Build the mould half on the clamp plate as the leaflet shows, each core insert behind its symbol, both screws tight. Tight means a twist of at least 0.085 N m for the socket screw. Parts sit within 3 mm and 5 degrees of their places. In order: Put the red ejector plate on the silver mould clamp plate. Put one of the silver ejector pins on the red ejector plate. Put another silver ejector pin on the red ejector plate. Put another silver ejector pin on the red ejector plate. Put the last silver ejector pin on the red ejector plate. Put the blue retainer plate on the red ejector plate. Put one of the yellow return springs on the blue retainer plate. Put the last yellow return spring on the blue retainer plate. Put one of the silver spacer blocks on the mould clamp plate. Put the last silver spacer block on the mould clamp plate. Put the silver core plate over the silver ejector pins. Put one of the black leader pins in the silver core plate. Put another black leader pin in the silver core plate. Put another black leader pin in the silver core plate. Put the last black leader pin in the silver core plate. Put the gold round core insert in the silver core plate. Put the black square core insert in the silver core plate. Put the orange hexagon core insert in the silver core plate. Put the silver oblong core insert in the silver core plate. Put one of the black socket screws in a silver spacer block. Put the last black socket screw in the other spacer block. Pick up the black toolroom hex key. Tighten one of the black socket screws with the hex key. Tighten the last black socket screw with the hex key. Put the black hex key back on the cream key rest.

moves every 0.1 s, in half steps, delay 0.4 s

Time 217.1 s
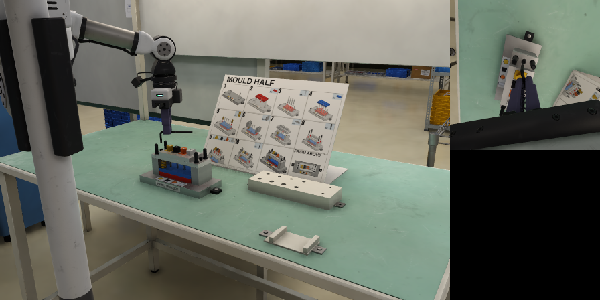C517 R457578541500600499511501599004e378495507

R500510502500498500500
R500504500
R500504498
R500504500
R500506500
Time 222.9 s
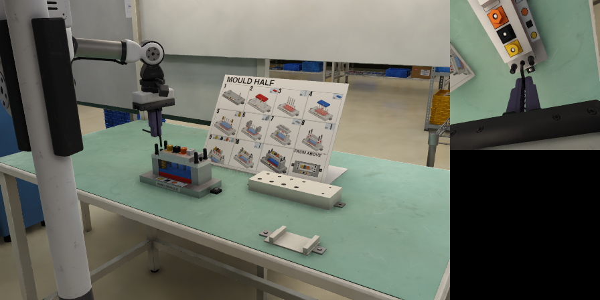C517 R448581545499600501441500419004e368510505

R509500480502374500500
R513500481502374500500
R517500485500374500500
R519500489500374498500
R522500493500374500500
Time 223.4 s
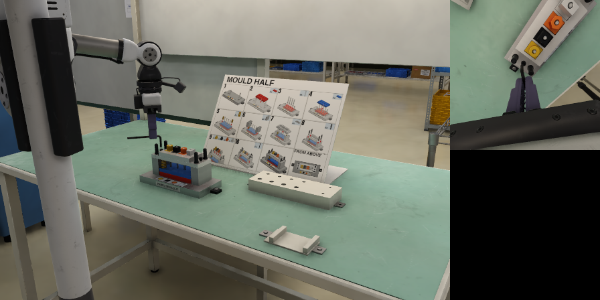C517 R447581540498600500544501410004e367506504

R522500499500374500500
R522500503500374500500
R520500507500374500500
R519500511500378500500e517500509
R515498513500394500500e507516510
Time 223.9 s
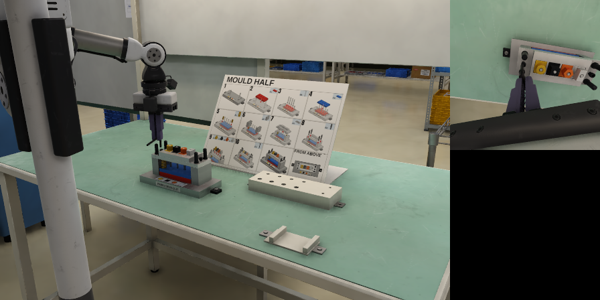C517 R451581537498600499599502487004e371501505

R511500511500416500500e502516508
R504500508502450500500e504502504
hold
hold
hold
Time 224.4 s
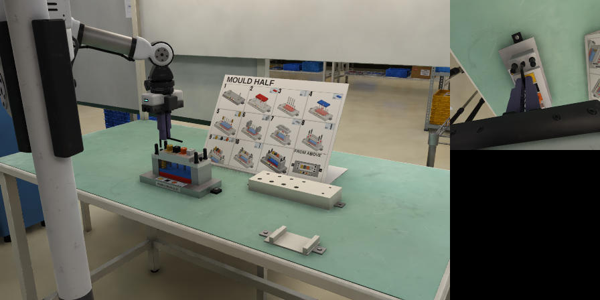C517 R456581539499600498556502583004e376500507

R502504500502500498500
R502506498506500498500
R502508498
R500506500
R500506500
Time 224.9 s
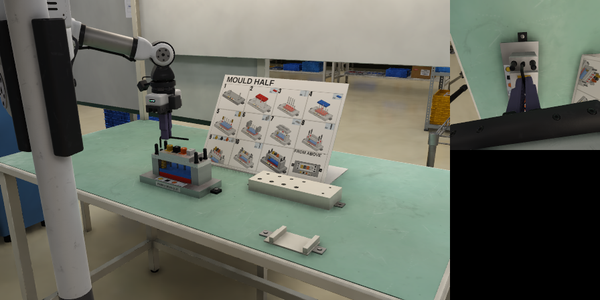C517 R457582540500600499543501590004e376499507

R500504500
R500504500
R500506500
hold
hold
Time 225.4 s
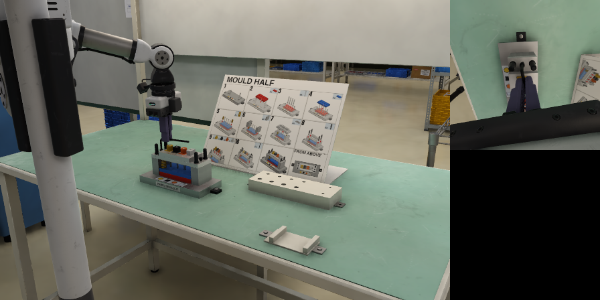C517 R457583540500600502543498590004e376500507

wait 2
R498502496500526500500
R494502492500556500500
R489502489500586500500
R485500489498606500500
R482500491498616500500
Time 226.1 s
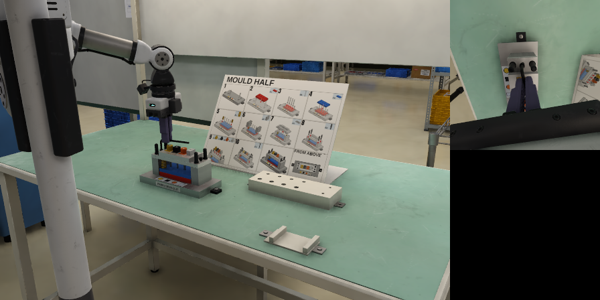C517 R457584540500600502544498590004e375500507

R478500495500618500500
R478500499502616500500
R478500503502616500500
R478500507500618502500
R481500511500618502500
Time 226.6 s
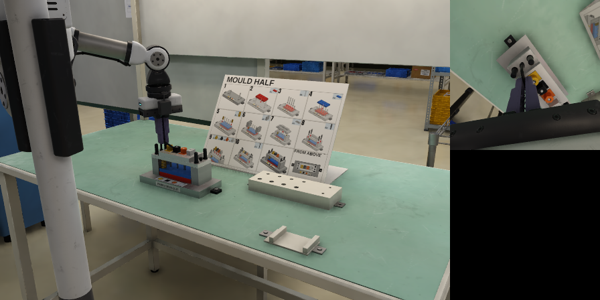C517 R454584537502600499596499529004e370504505

R483500515500616500500
R487500519500616500500
R491500520502618500500
R495500520502618500500
R499500522502618500500
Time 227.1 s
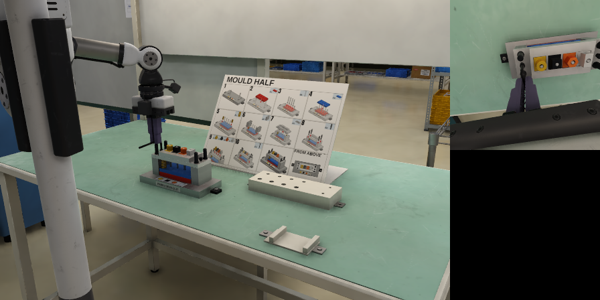C517 R449584538501600498582498442004e367508504

R503500522500616500500
R507500520500616500500
R511500517500616500500
R513500515502618500500
R517500513502618500500e517518513
